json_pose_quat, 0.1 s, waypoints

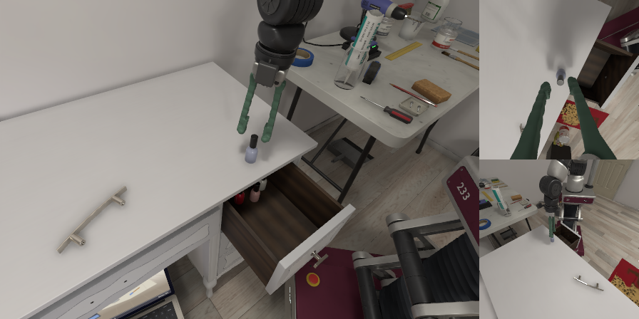R 546 -164 291, 6 2 -100, -97 22 -6, 38. Camera 562 279 671, 1 -68 -73, -99 -12 9
{"arm": {"position": [0.546, -0.164, 0.291], "rotation": [0.030, -0.623, 0.781, -0.013], "gripper": 0.038}}

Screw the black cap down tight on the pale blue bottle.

{"arm": {"position": [0.545, -0.164, 0.292], "rotation": [0.002, -0.792, 0.610, -0.001]}}
